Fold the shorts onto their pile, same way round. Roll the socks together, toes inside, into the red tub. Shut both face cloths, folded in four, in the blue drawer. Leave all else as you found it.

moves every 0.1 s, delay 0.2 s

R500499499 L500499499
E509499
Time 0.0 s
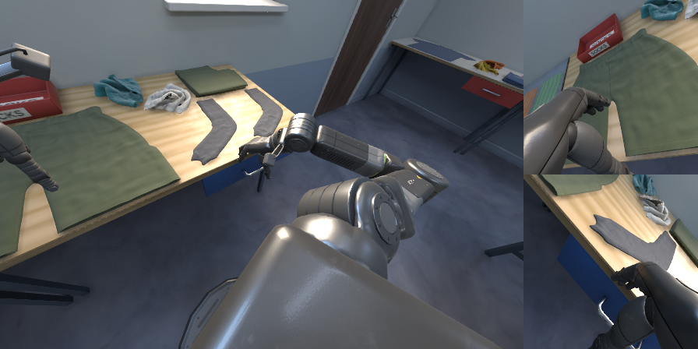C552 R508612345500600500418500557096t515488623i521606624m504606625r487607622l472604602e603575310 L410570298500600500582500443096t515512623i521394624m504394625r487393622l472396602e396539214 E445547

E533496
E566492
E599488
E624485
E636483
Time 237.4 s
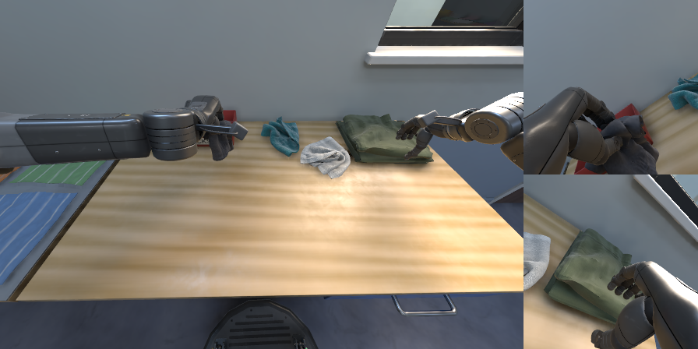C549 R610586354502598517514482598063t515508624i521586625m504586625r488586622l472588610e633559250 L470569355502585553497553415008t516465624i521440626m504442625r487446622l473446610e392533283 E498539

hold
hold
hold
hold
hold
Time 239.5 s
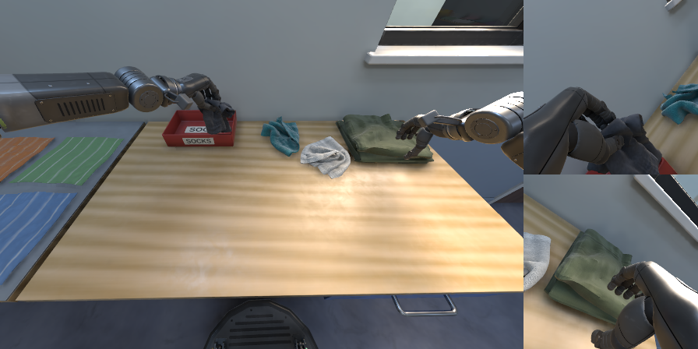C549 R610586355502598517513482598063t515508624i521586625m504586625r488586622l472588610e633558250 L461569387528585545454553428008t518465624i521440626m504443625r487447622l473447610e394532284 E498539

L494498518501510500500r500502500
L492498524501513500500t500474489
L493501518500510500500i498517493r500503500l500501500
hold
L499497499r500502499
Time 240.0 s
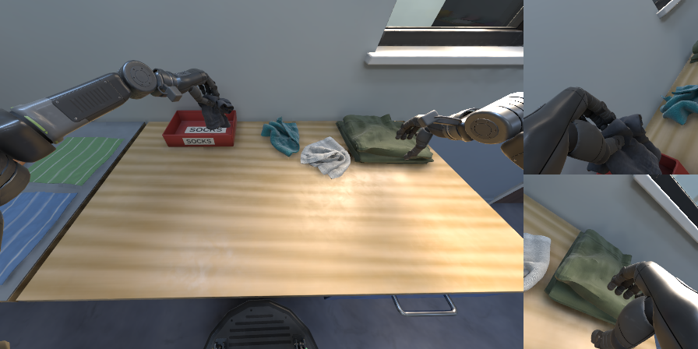C549 R610586354503598517513482598063t515508624i521586625m504586625r488586622l472588610e634558250 L458569395535585539444553436008t518465624i522441626m504443626r487448622l473447609e400549291 E498539

hold
hold
hold
L498499500
L496499499 B500501497
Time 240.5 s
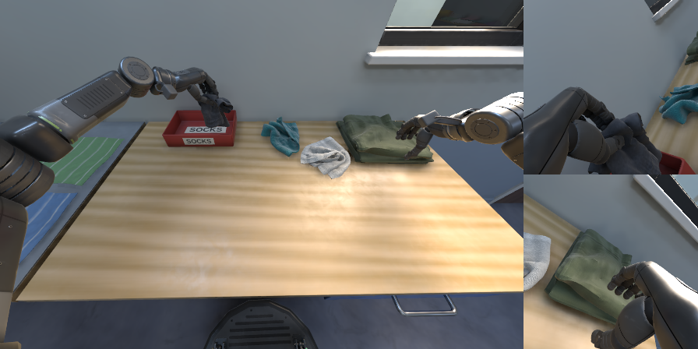C549 R610585354502598518513482597063t515508624i521586625m504586625r488586622l472588610e634558250 L458569396536585539443553438008t518465624i520441626m504444625r487449622l473448609e400549291 E498539

L493499497500499500500 B499502494
L491499497500498500500 B499503492
L488498496500497500500 B498503490
L486498496500497500500 B498504487
L484499496500497500500 B498505485
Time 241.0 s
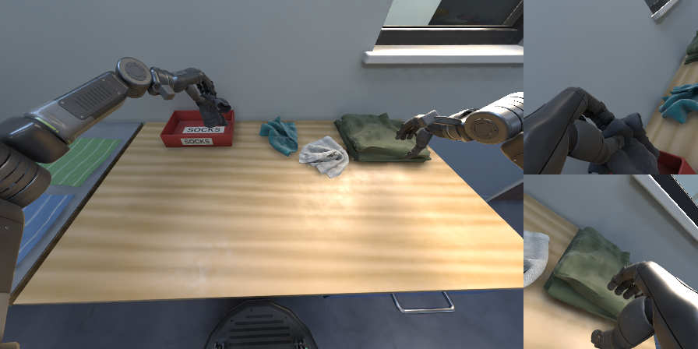C549 R610585354502598517513482598063t515508624i521586625m504586625r488586622l472588610e634558249 L455569396535585540444553436008t518465624i520441626m504444625r487449622l473448609e398549290 E498539

L483498496501497499500 B498506483
L480499495500496500500 B497506482
L478499494500496500500 B497507480
L478498493500496500500 B497507479
L477499493500495500500 B497508478
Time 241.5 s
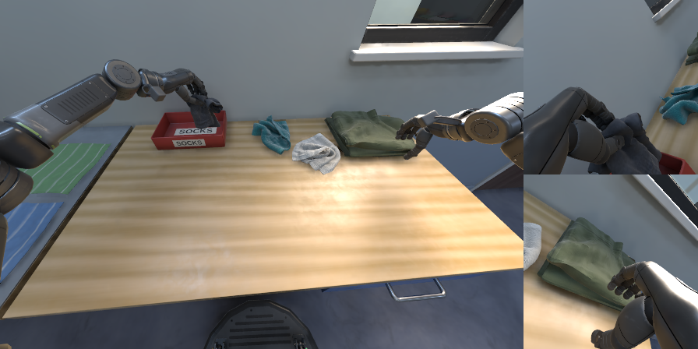C549 R610586354502598517513482598063t515508624i521586625m504586625r488586622l472588610e634558250 L448570394533585542447553434008t518465624i520441626m504444625r487449622l473448609e393549286 E498539

L477499492500495500500 B497508478
L476498492500495500500 B497508477
L476499491500495500500 B497508476
L477499491500495500500 B497508477
L477499491500495500500 B497508477
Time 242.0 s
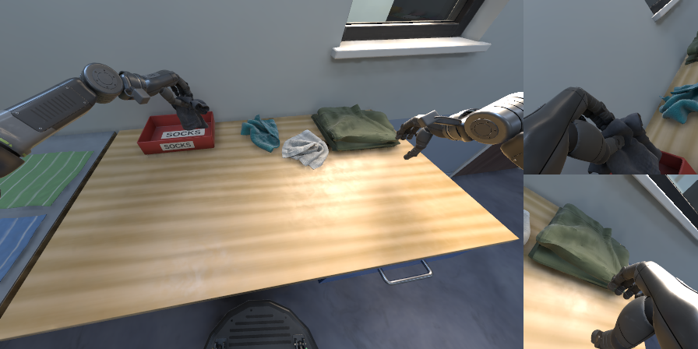C549 R610586354502598517513482598063t515508624i521586625m504586625r488586622l472588610e634558250 L436569391529585544453553429008t518465624i520441626m504444625r487449622l473448609e387548280 E498539

L478499491500495500500e489495487 B497507478
L480499491500496500500e490495487 B497507479
L482498491500496500500 B497507481
L483498491500496500500 B498506482
L484499492500497500500 B498505484
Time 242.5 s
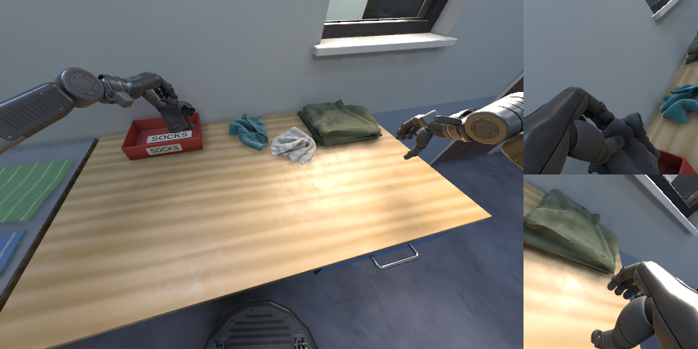C549 R610585354502598517513482598063t515508624i521586625m504586625r488586622l472588610e634558250 L425569387525585546459553426008t518465624i520441626m504444625r487449622l473448609e381546273 E498539

L487500493500497500500 B498504486
L490499494 B498504489
L492498495500498500500 B499503491
L493498496 B499502494
L496499497500499500500 B499501496
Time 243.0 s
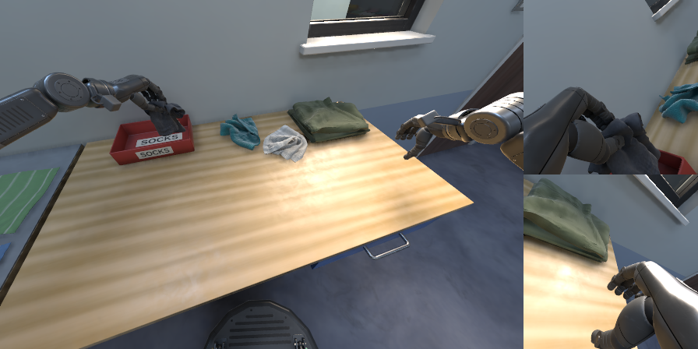C549 R610586354502598517513482598063t515508624i521586625m504586625r488586622l472588610e634558250 L418569384522585548463553423008t518465624i520441626m504444625r487449622l473448609e377546268 E498539

hold
L500498498
L498498498 B500501499
L497499498500499500500 B500502497
L495499497 B500502495
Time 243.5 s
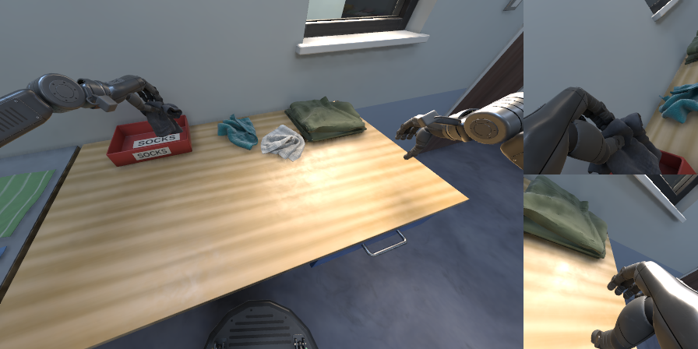C549 R610585354502598517513482598063t515508624i521586625m504586625r488586622l472588610e634558250 L416569383522585548465553423008t518465624i520441626m504444625r487449622l473448609e376546267 E498539

L494499496501499500500 B499502494
L494499496500498500500 B499502494
L493499495500498500500 B499502493
L492498494500498500500 B499503491
L491499494500498500500 B499503490
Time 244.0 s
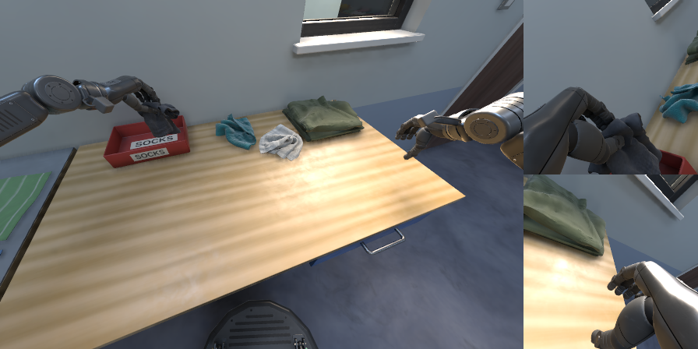C549 R610585354503598517513482598063t515508624i521586625m504586625r488586622l472588610e634558250 L414570382521585549466553422008t518465624i520441626m504444625r487449622l473448609e375545265 E498539

L490499494500498500500 B498504489
L489499493500498500500 B498504489
L489498492500497500500 B498504488
L487498492500497500500e496496492 B498504487
Re499504502 L488499492500497500500 B498505486
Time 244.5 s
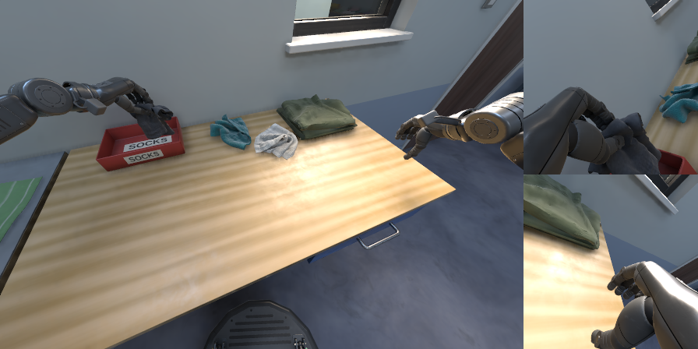C549 R610586354502598517513482598063t515508624i521586625m504586625r488586622l472588610e634558250 L409569379519585549469553421008t518465624i520441626m504444625r487449622l473448609e373545262 E498539

L487499491500497500500 B498505485
L486500490500497500500 B498505484
L486497490500497500500 B498506484
L486498489500496500500 B498506484
L485499488500496500500 B498506483
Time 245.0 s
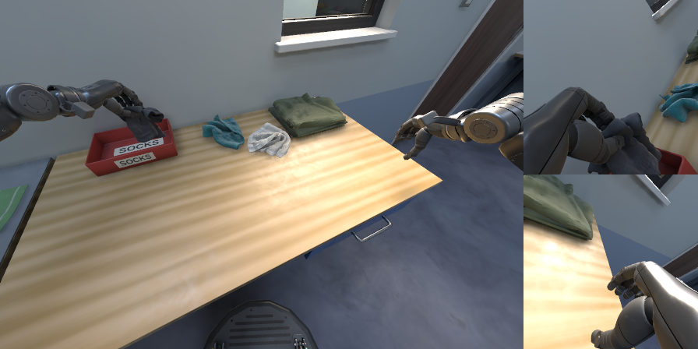C549 R610586354503598517513483598063t515508624i521586625m504586625r488586622l472588610e634559250 L403570376516585550473553419008t518465624i520441626m504444625r487449622l473448609e370545256 E498539

L485499488500496500500 B498506482
L486499489500496500500 B497506482
L485499488500496500500 B497506483
L485499487500497500500 B498506483
L485499487500497500500e495499485 B498506482
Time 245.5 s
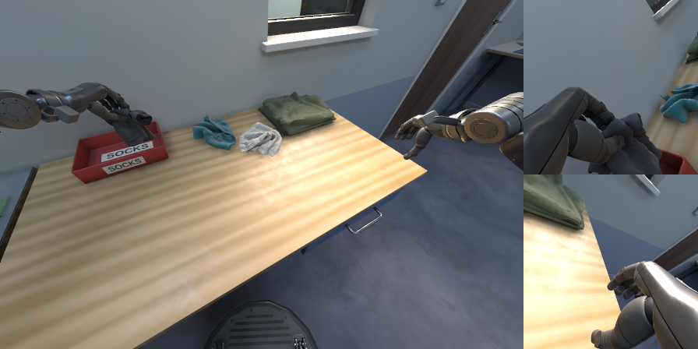C549 R610585355503598517513482598063t515508624i521586625m504586625r488586622l472588610e634559250 L395569370513585551479553418008t518465624i520441626m504444625r487449622l473448609e368545250 E498539

L486500488500496500500 B497506481
L487498487500496500500 B497506482
L487498486500496500500 B498506483
L487498487500496500500 B498506483
L487499488500496500500 B498506483
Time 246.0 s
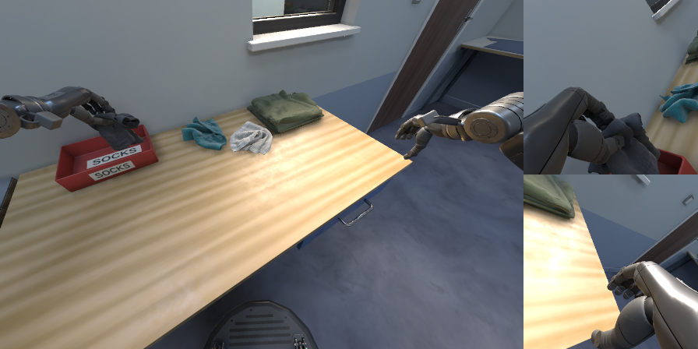C549 R610585355503598517513482598063t515508624i521586625m504586625r488586622l472588610e634559250 L388569364509585552484553416008t518465624i520441626m504444625r487449622l473448609e365546243 E498539

L487499488500497500500 B498505484
L488498487500497500500 B498505484
L489498488500497500500 B497505484
L490498488500497500500 B497505485
L490499488500497500500 B498505486
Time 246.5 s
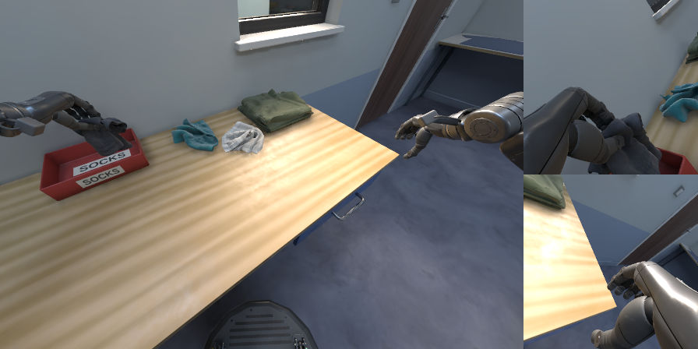C549 R610585355503598517513482598063t515508624i521586625m504586625r488586622l472588610e634559250 L381569358506585552490553416008t518465624i520441626m504444625r487449622l473448609e364548236 E498539

L491499489500497500500 B499505487
L491499490500497500500 B499505487
L492499491500497500500 B498504488
L493498491 B498503489
L494498491500498500500 B499503491
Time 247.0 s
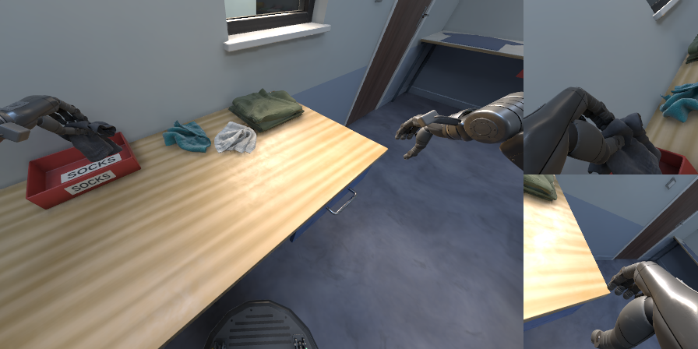C549 R610585355503598517513482598063t515508624i521586625m504586625r488586622l472588610e634559251 L376569353503585553494553415008t518465624i520441626m504444625r487449622l473448609e363549230 E498539

L495498492 B499503492
L495500493500498500500 B499503492
L495500494 B499502493
L497499495 B499502495
L498499496500499500500 B499501496
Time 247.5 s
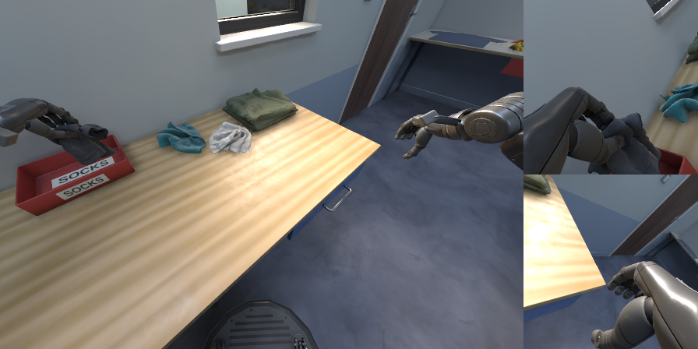C549 R610585355503598517513482598063t515508624i521586625m504586625r488586622l472588610e634559250 L372569349502585553498553415008t518465624i520441626m504444625r487449622l473448609e362551226 E498539

L498499496 B500501497
B500501498
hold
hold
hold
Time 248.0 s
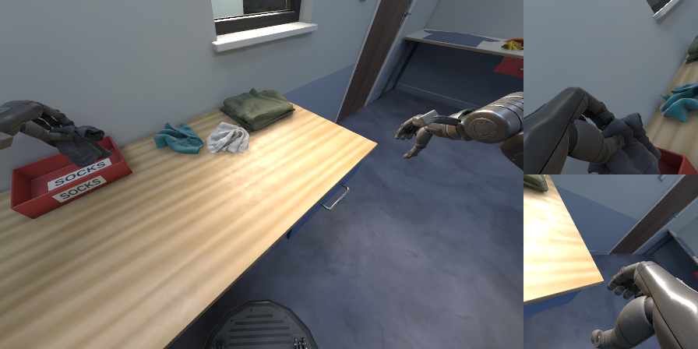C549 R610585355503598517513482598063t515508624i521586625m504586625r488586622l472588610e634559251 L371569348501585553499553415008t518465624i520441626m504444625r487449622l473448609e362551225 E498539

hold
hold
L494501503500506500500
L487502508499513500500
L482502512500517500500
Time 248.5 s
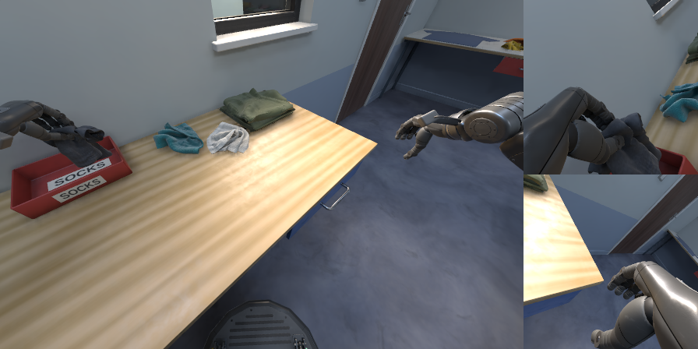C549 R610585355503598517513482598063t515508624i521586625m504586625r488586622l472588610e634559251 L371569348501585553499553415008t518465624i520441626m504444625r487449622l473448609e362551225 E498539

L482500513501518500500
L482501513501518500500
L483500513501518500500
L483500513501518500500
L483499512501517501500e514503549
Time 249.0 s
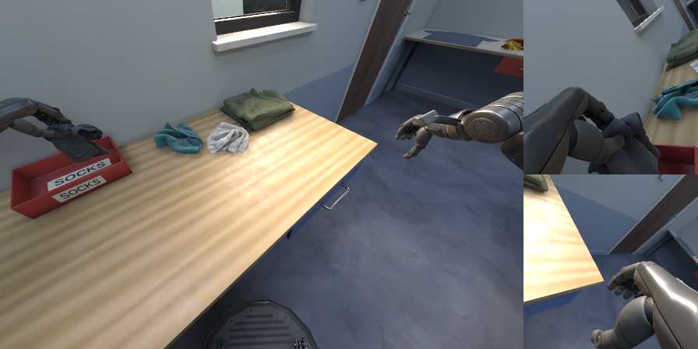C549 R610585355503598517513482598063t515508624i521586625m504586625r488586622l472588610e634559251 L363571353515585550476552418007t519465624i520441626m504444625r487449622l473448609e363549235 E498539

L488500509501513501500
L494501503500507500500
hold
hold
hold
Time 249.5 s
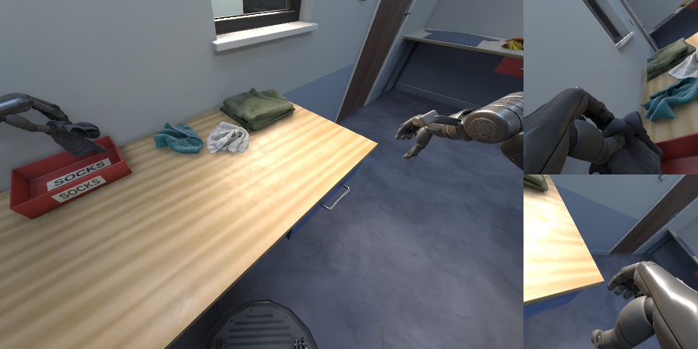C549 R610585354503598517513483598063t515508624i521586625m504586625r488586622l472588610e634559250 L357572358527585545456553427007t519465624i520441626m504444625r487449622l473448609e369549254 E498539

hold
hold
L501499500
L502498500
hold
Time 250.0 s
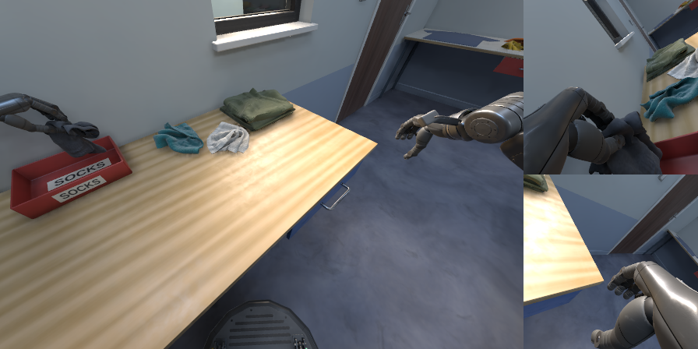C549 R610585355503598517513482598063t515508624i521586625m504586625r488586622l472588610e634559250 L357572358527585545457553427007t519465624i520441626m504444625r487449622l473448609e369549255 E498539

hold
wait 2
E510497
E535490
E568480
E600470
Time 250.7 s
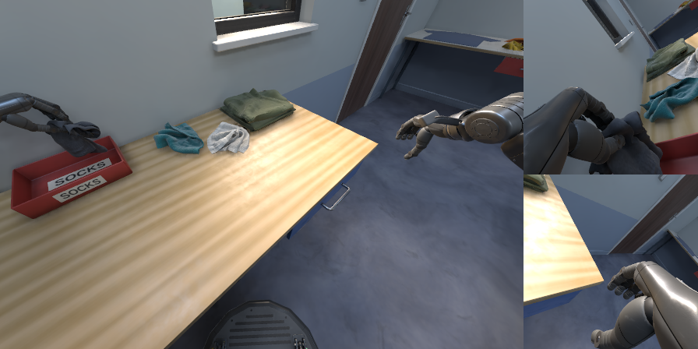C549 R611585354503598517514482597063t515508624i521586625m504586625r488586622l472588610e634559249 L358572360527585545456553427007t519465624i520441626m504444625r487449622l473448609e370549256 E498539

E620464
E625462
E612466
E583475
hold
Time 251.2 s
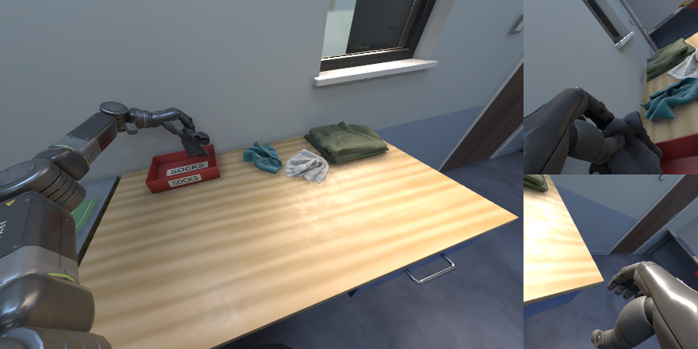C539 R657589284511598514559482579063t515508624i521586625m504586625r488586622l472588610e628563181 L437575410545585527427553457007t519465624i520441626m504444625r487449622l473448609e398553313 E527531

hold
hold
hold
hold
hold
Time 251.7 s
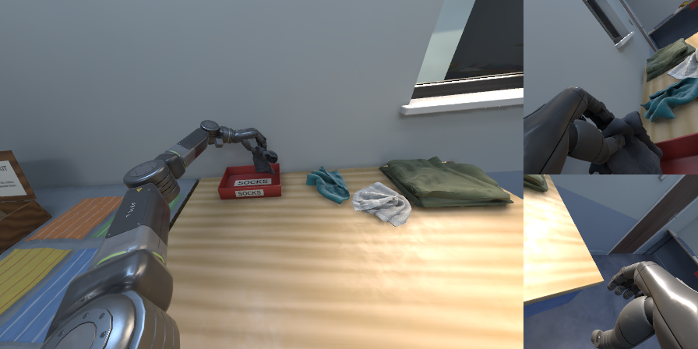C533 R667591237514598510579482559063t515508624i521586625m504586625r488586622l472588610e610565146 L491578419551585513418553479007t519465624i520441626m504444625r487449622l473448609e426556337 E544526

hold
L501509500
L501520501
L501526501e504517502
L500524501e504518501
L500522500e504516502
L500518499e503512501
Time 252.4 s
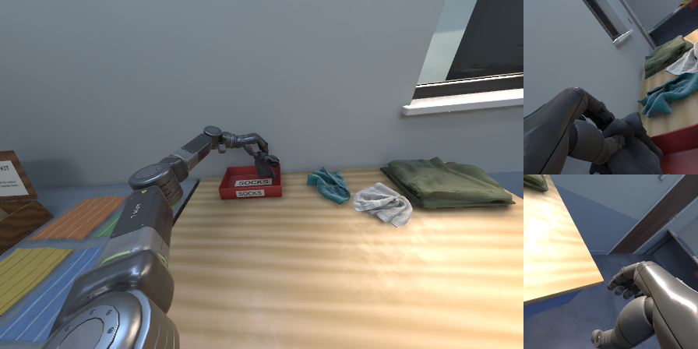C533 R667591237514598510579482559063t515508624i521586625m504586625r488586622l472588610e610565146 L492585420551585513418553480007t519465624i520441626m504444625r487449622l473448609e427559338 E544526

L500516499e502509500
L499513499e502508501
L498511499e502508501
L497508498e500507501
L495506498
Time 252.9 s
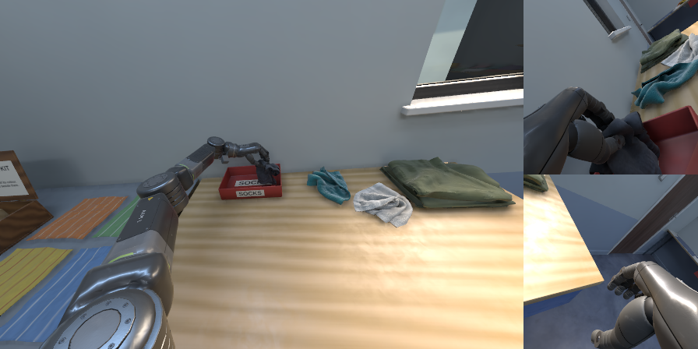C533 R667592237514598510579482559063t515508624i521586625m504586625r488586622l472588610e610565146 L492595420551585513418553479007t519465624i520441626m504444625r487449622l473448609e429565338 E544526

L492505497
L490505497500500501500
L489505496
L490505496e496506498
L489505496e495507498
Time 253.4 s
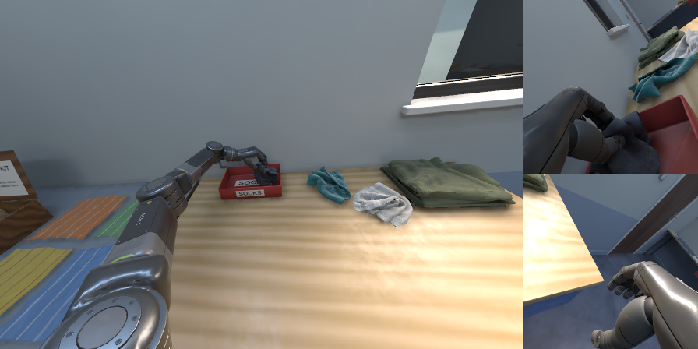C533 R667591236514598510579482559063t515508624i521586625m504586625r488586622l472588610e610565146 L489599419551585513417552479007t519465624i520441626m504444625r487449622l473448609e427568337 E544526

L489505497500500501500e496505498
L489505497e495503498
L489505496499500501500e495503497
L488506496499500501500e495504497
L488506496500501502500e496504497
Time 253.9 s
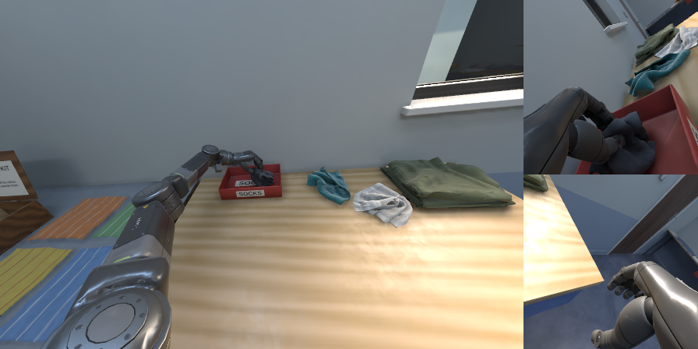C533 R667592237514598510579482559063t515508624i521586625m504586625r488586622l472588610e610566146 L484603418550586513417551479007t519465624i520441626m504444625r487449622l473448609e424570335 E544526

L488506496
L488505496500500501500
L489506496499500501500
L491505497500500501500
L492506497500500502500
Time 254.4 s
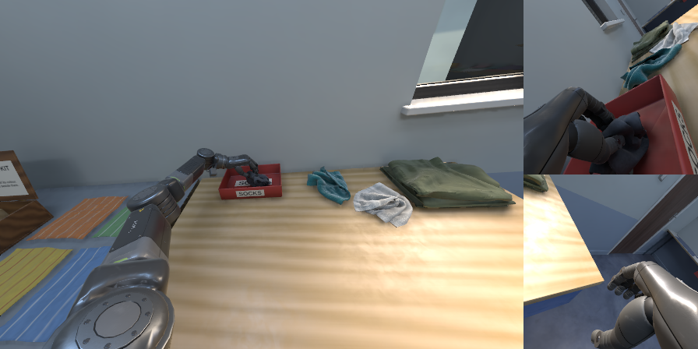C533 R667591237514598510579482559063t515508624i521586625m504586625r488586622l472588610e610565146 L478606416548587512415549479007t519465624i520441626m504444625r487449622l473448609e421572334 E544526

L493506497
L493506497
L493506498500500501500i500517494
L493506498
L494506498499500502500
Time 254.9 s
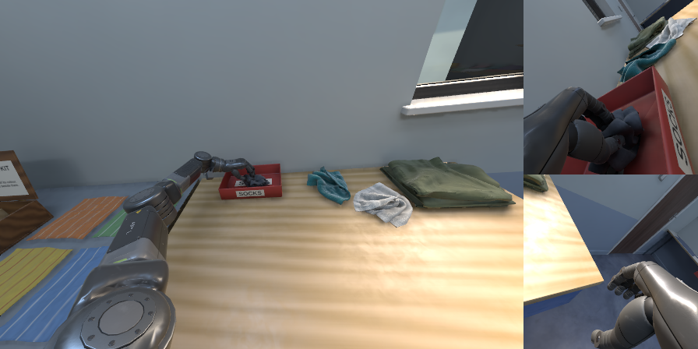C533 R667591237514598510579482559063t515508624i521586625m504586625r488586622l472588610e610565146 L474610415546588511415548479007t519465624i520441626m504444625r487449622l473448609e419572333 E544526

L495505498i500518493
L497503498t499473489m500508496
hold
hold
Lm501508497r500502500
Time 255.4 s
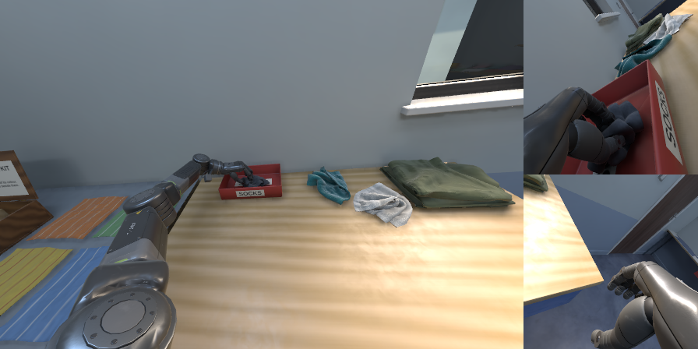C533 R667592237514598510579482559063t515508624i521586625m504586625r488586622l472588610e610566146 L471613415544589511414546479007t520465624i521441626m504444625r487449622l473448609e419573333 E544526

hold
L499500499499500504500t498475490i499516494m501507497r500501500
L498499499498500511500t497485495i499510496m501502498r500497499l499496500
L497498498497500514500t496498499i499501499m500496500r501491499l499490500
L495498498497500512500t495506500i500495499m500491500r500487499l500489500
L495498498498500508500t495502499i500498499m500495500r501491500l500494500
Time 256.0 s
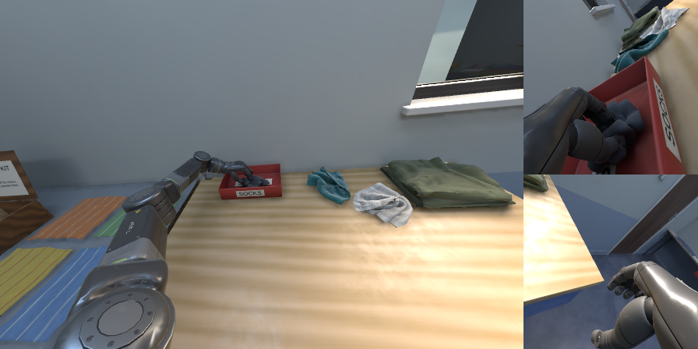C533 R667591237514598510579482559063t515508624i521586625m504586625r488586622l472588610e610566146 L471613415536593509410537478008t520465625i521441626m504444625r487448622l472447609e419572333 E544526

L495498498499500506500t496507499i500494499m500492499r500490500l500492500
L494498498499500505500t498503499i500498499m500497499r500497500l500495500
L494497498499500504500t499509499i500493499m500491499r500493500l501491500
L495494498t501504500i500496500m500495500r500497500
L496489498t501508501i500490500m500491501r500492500l500491500
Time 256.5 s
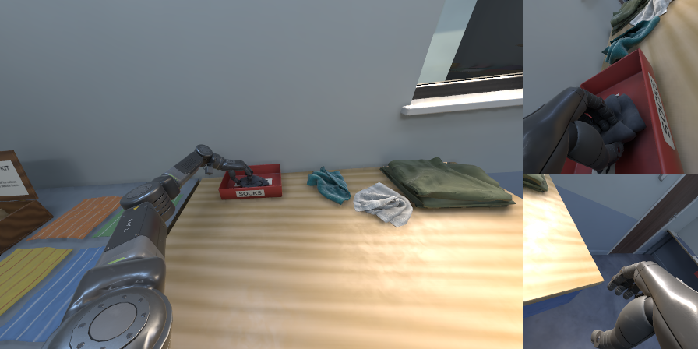C533 R667591237514598510579482559063t515508624i521586625m504586625r488586622l472588610e610565146 L467613414524597506406525477024t514472624i521434625m504434625r487434621l472433610e419569333 E544526

L497485499t501510501i500486500m500490501r500488500l500488500
L498483499t501510501
L498483498i500495500
L497483498t500503500i500501501
L497483498
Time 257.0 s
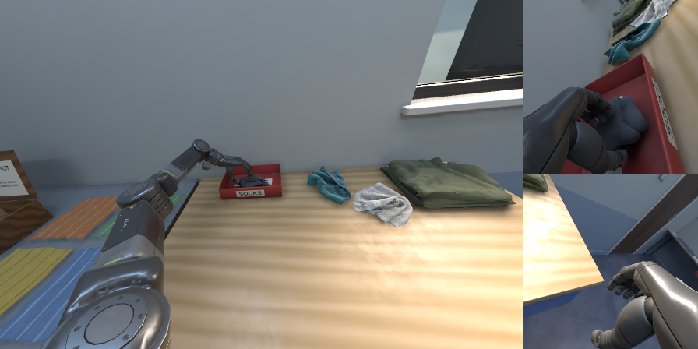C533 R667591237514598510579482559063t515508624i521586625m504586625r488586622l472588610e610565146 L466607414523597506406523477051t515485625i521418625m504421625r487420621l473418610e418567333 E544526

L497484499
L497481493501498499500t500505500i500496500m500495500r500495500l500495500
L496476482502493497500l500497500
L494473472502489496500l500496500
L494472468502488495500i500498500r500498500
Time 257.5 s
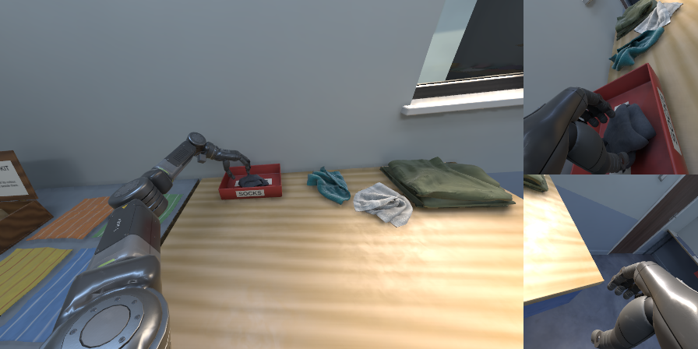C533 R667592237514598510579483559063t515508624i521586625m504586625r488586622l472588610e610565146 L464599412523597507406524475056t515489625i521418626m504418625r487417622l473415610e416564332 E544526

L495472468502488495500
L495472469502488495500
L496473469502488494500e470481463
L495473469502488494500
L496478475501491496500
